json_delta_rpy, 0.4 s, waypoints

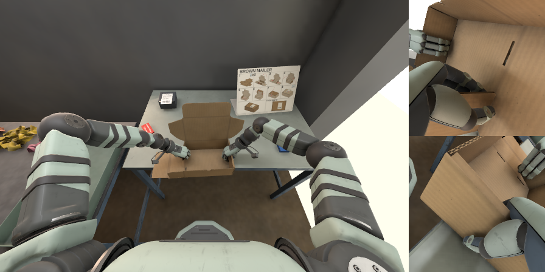R 482 -141 798, -8 -13 -99, -6 99 -12, 4, tips 12 37 104, 18 53 104, 4 54 104, -10 54 102. L 495 116 805, 24 -3 -97, 15 99 1, 10, tips 13 -27 104, 18 -50 105, 4 -50 105, -11 -50 103. Base. Head 0 52. Camera 129 1 1464, 61 0 -79, 0 -100 0

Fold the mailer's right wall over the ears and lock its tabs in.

{"right": {"position": {"x": -2.3, "y": -2.0, "z": -6.5}, "rotation": {"roll": -0.4, "pitch": 0.8, "yaw": 0.0}, "grip": 0.00, "thumb": {"thumb_x": 1.3, "thumb_y": 26.1, "thumb_z": -15.0}, "index": {"index_x": -0.7, "index_y": -16.0, "index_z": -6.0}, "middle": {"middle_x": 0.2, "middle_y": -5.8, "middle_z": -2.0}, "ring": {"ring_x": 0.2, "ring_y": -1.9, "ring_z": -0.6}}, "left": {"position": {"x": 0.4, "y": -0.2, "z": -0.3}, "grip": 0.00, "thumb": {"thumb_x": 0.1, "thumb_y": -4.5, "thumb_z": 0.0}, "index": {"index_x": 0.0, "index_y": 7.2, "index_z": 0.2}, "middle": {"middle_x": 0.0, "middle_y": 8.2, "middle_z": 0.1}, "ring": {"ring_x": 0.0, "ring_y": 8.0, "ring_z": 0.0}}, "base": {"forward": 0.1, "left": -0.1, "turn_left": 0.0}}
